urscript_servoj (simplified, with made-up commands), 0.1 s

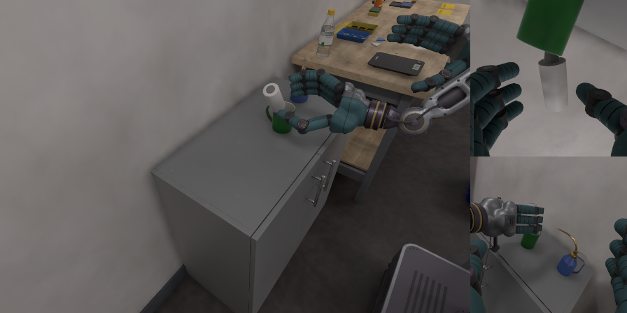R joints 60 43 11 129 92 66 -122, 615 -293 268, 81 59 -7, 56 -72 40, 202, tips 0 -119 232, 37 116 235, 0 116 235, -37 116 235. L joints -63 104 -52 103 51 -51 -38, 870 -16 157, 99 11 -10, -14 92 -37, 91, tips 0 61 232, 37 -58 234, 0 -58 234, -37 -58 235. Torso joints 174. Camera 549 698 636, 45 -56 -69, -80 -60 -3
right: servoj([1.0415, 0.7497, 0.1981, 2.2483, 1.6055, 1.1561, -2.1255])
right: rq_move(0)
right: set_thumb([0.000, -0.119, 0.232])
right: set_index([0.037, 0.116, 0.235])
right: set_middle([0.000, 0.116, 0.235])
right: set_ring([-0.037, 0.116, 0.235])
left: servoj([-1.0920, 1.8106, -0.9093, 1.8016, 0.8848, -0.8905, -0.6572])
left: rq_move(140)
left: set_thumb([0.000, 0.061, 0.232])
left: set_index([0.037, -0.058, 0.234])
left: set_middle([0.000, -0.058, 0.234])
left: set_ring([-0.037, -0.058, 0.235])
set_torso([0.174])

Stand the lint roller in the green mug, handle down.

left: servoj([-1.0961, 1.8094, -0.9071, 1.8074, 0.8861, -0.8925, -0.6562])
left: rq_move(137)
left: set_thumb([0.000, 0.064, 0.232])
left: set_index([0.037, -0.062, 0.234])
left: set_middle([0.000, -0.061, 0.234])
left: set_ring([-0.037, -0.062, 0.235])
